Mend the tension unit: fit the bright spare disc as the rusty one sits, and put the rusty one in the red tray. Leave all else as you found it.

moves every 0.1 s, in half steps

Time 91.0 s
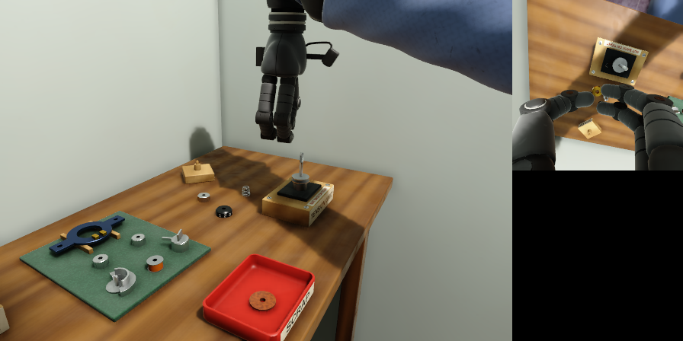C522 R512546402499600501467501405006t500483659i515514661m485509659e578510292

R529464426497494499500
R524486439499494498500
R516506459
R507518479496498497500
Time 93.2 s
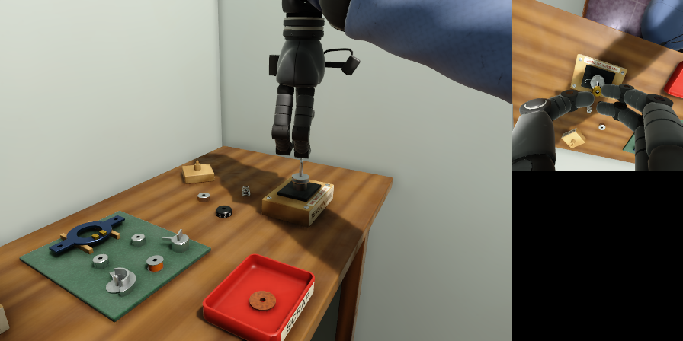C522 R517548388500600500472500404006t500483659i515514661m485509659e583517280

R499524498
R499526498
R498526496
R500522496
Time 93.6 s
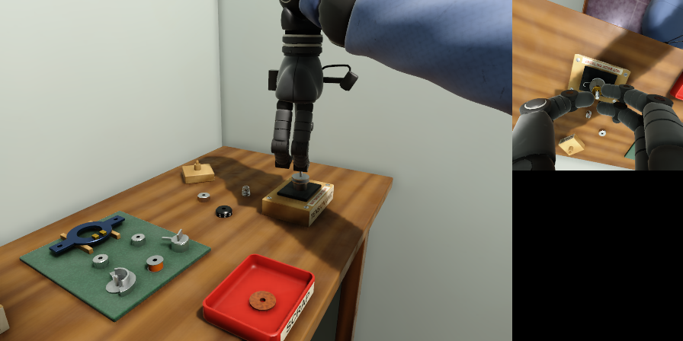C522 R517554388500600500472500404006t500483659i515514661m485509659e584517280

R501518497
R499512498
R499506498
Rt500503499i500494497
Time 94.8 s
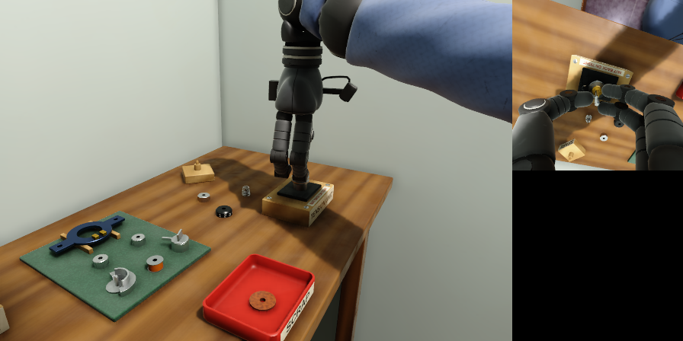C522 R517557388500600500470500405010t500481660i515516661m485512659e585518279

R498472496500496500500t500484500i500517499m500520501
R498452496t500483505i500523509m500526510
R497440499t500482514i500517513m500519514
R490440503t500487514e489488523
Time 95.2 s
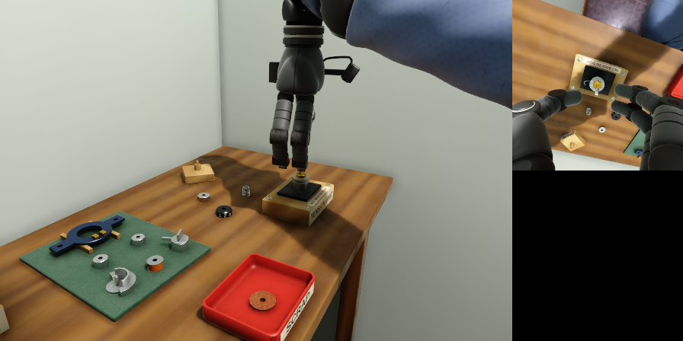C522 R517549388500600500471500404054t500461666i515539669m485538669e583517280

R479454508t500493509i500506507m500506507
R457478521i500504504m500505504
R435502532t500499501
R423528538t500500499i500501501
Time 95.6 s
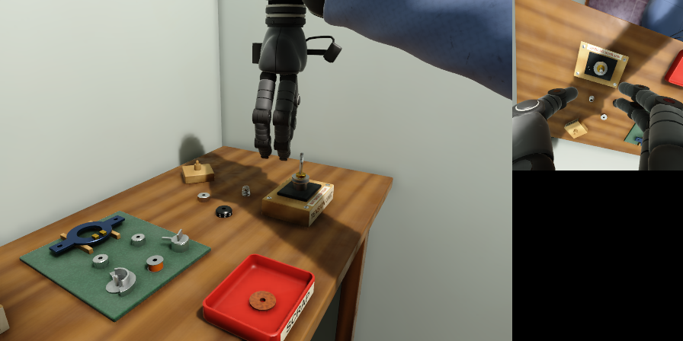C522 R511544391500600500471500404068t500454675i515545676m485545676e578512287

R423548538t500500499
R434560530t500499500
R451562522
R472550511
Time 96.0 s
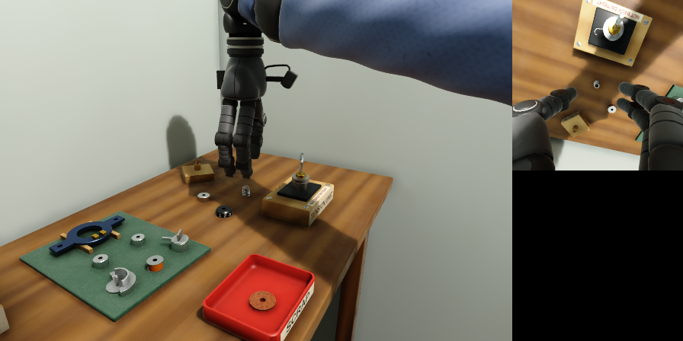C522 R496555399501600499471499404070t500453675i515545677m485546677e571506295

R488532503
R496516497
hold
R499498498
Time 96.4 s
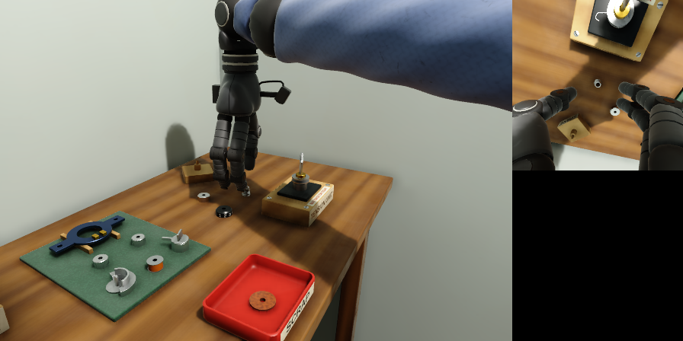C522 R494561400501600500471500404070t500453675i515545677m485546677e571506295

hold
hold
hold
Rt500516501i500489502m500490502
Rt500514503i500491503
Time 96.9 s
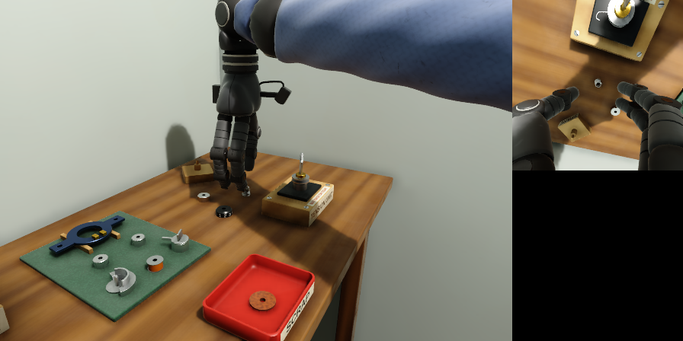C522 R494561400500600500471500404058t500460676i515541678m485541678e571506295

Rt500515502i500490502m500489502
Rt500516500i500487500m500487500
Ri500486499m500486499
Rt500509499i500486499
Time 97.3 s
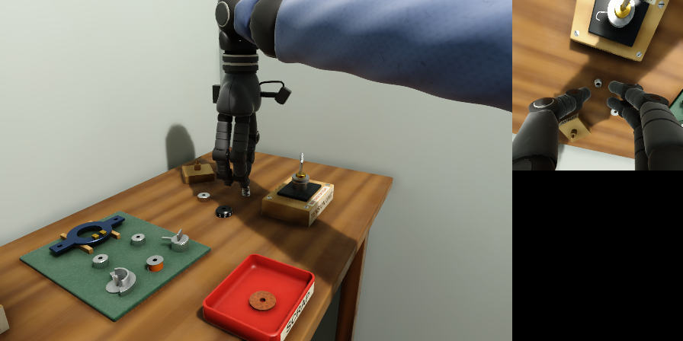C522 R494561400500600500471500404029t500477677i515528679m485528678e571506295

Ri500490500
Ri500494500m500498500
hold
hold
R498504496
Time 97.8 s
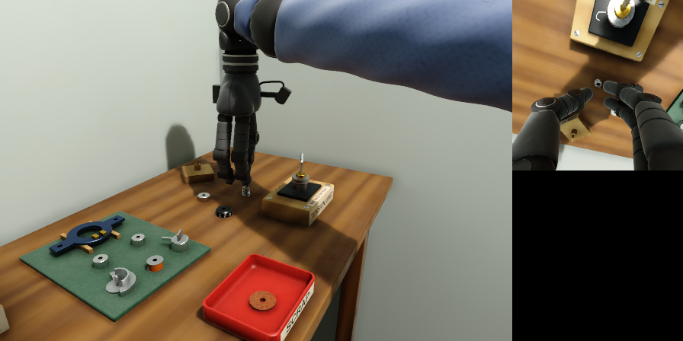C522 R494561400500600500471500404018t500480676i515519679m485523678e571506295

R498512496
R498520496
R499522498
R499520498
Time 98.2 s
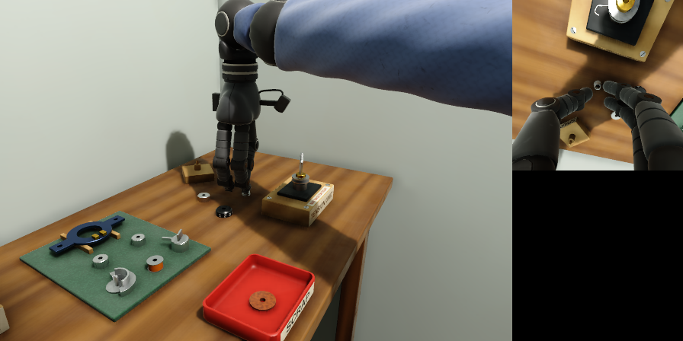C522 R493565400501600500471500404018t500480676i515518679m485523678e571506295

R501514497
R500506496
hold
hold
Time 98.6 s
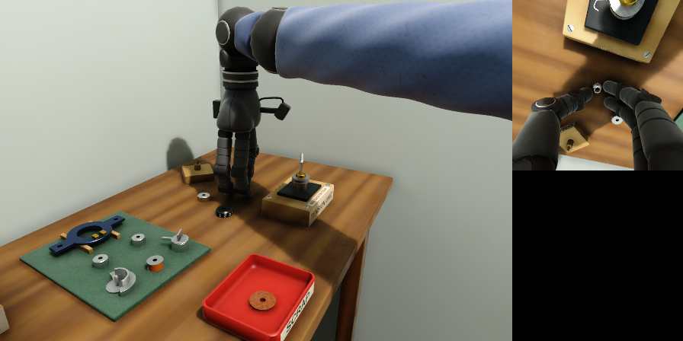C522 R494568400500600500471500404018t500480676i515518679m485523678e571506295

hold
Rt500502501i500496499
hold
Rt500502501i500496499
Rt500504500i500496499
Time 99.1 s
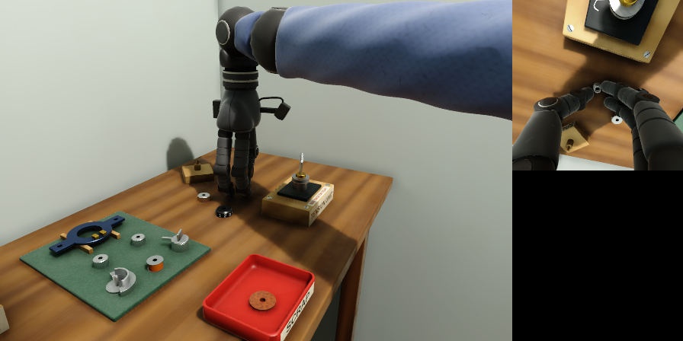C522 R494568400500600500471500404014t500482677i515515678m485523678e571506295

Rt500504499i500496499
Ri500496499
Rt500504499i500496498
Rt500505498i500495498
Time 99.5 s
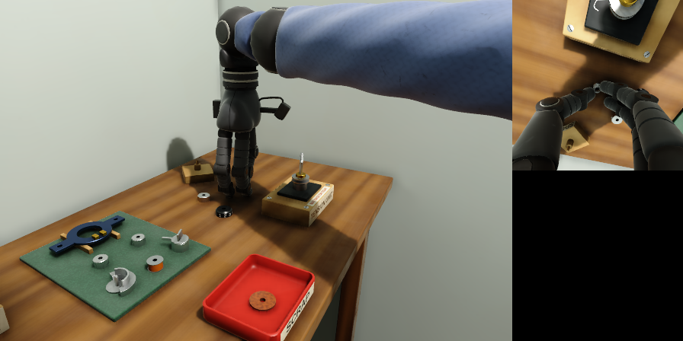C522 R494568400500600500471500404010t500485677i515513677m485523678e571506295

hold
hold
R499486498t500504499
R499474498
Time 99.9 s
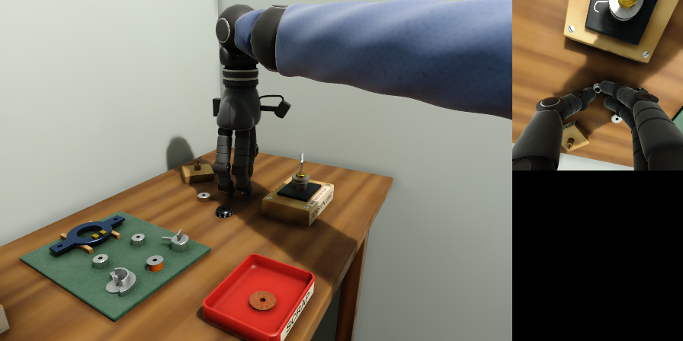C522 R494566400500600500471500404009t500486677i515513677m485523678e571506295

R503456496
R510440493
R524426486
R540420476
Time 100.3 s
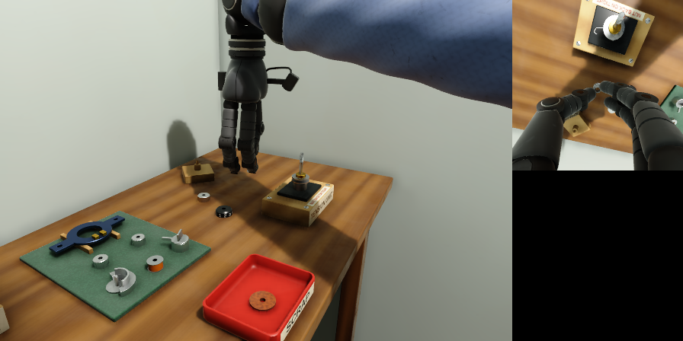C522 R497553398500600500471500404009t500486677i515513677m485523678e572507293

R549418472
R554422469e522514485
R560434468500500500500
R564452467
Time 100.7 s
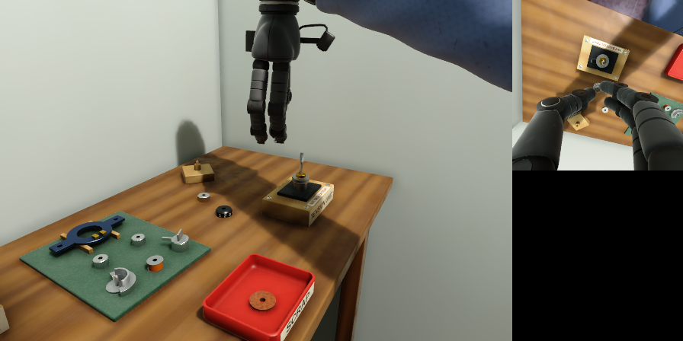C522 R508539393499600501471501404009t500486677i515513677m485523678e577512287

R554478469500500500500
R540498476
R523512487
R508518494498500496500
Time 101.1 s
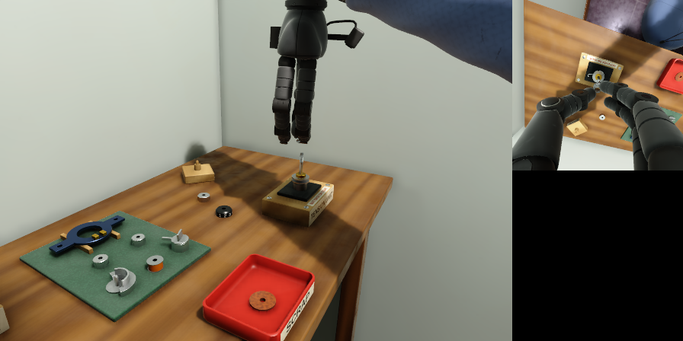C522 R517539388499600501471501404009t500486677i515513677m485523678e581516282

R501514497498500496500
hold
R501498497499500498500
hold
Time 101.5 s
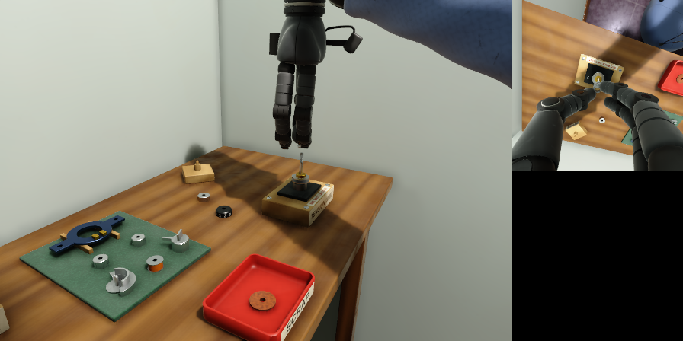C522 R517540388500600500472500404009t500486677i515513677m485523678e582516282

hold
hold
R498504496
R498512496
R498520496
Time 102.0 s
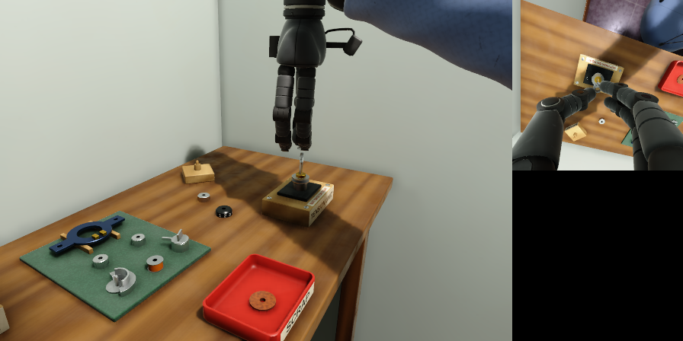C522 R517541388501600500472500404009t500486677i515513677m485523678e582516282

R498522496
R498524496501500502500
R499526498
R499524498
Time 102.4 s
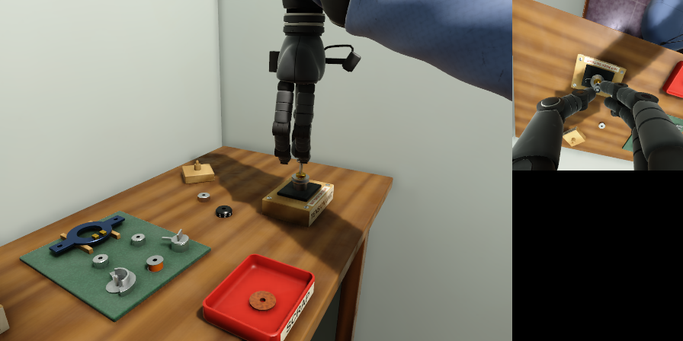C522 R517547388500600500472500404009t500486677i515513677m485523678e583517280

R499522498
R498516496
R498512496
hold
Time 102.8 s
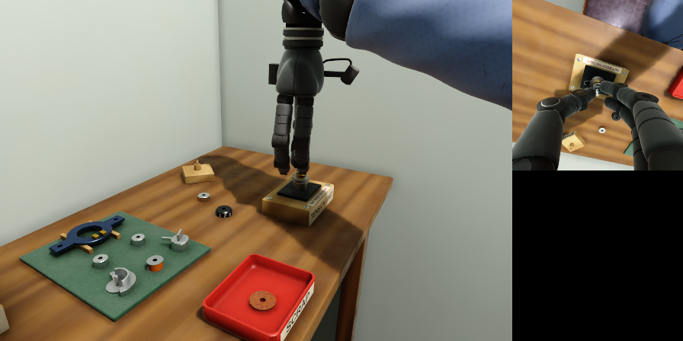C522 R517551388500600500472500404009t500486677i515513677m485523678e583517280

R499500498
R499498498
hold
Rt500482501i500519502m500516497
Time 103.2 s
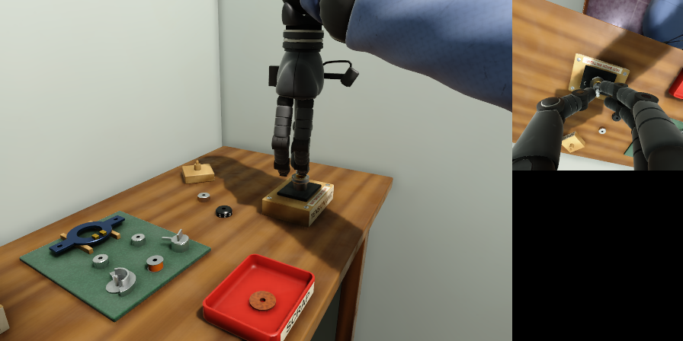C522 R517552388500600500472500404009t500486677i515513677m485523678e584517280

R499498498500504500500t500466500i500534501m500512482
R499498498500506500500
R498496496t500482498i500518499m500503490
R498494496500498500500t500499496i500503497m500508508
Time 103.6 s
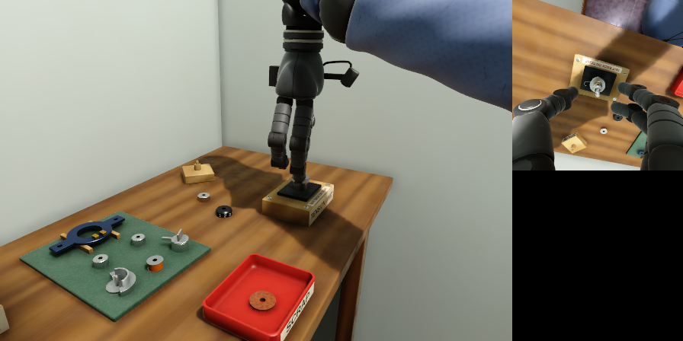C522 R517552388500600500469500405063t500454677i515544678m485533661e584517280

R498486496500496500500t500502495i500499495m500501500
R499474498500496500500t500507490i500490483m500497496
R494460496t500509486i500490485m500497493
R486454494t500509490i500498497m500502500
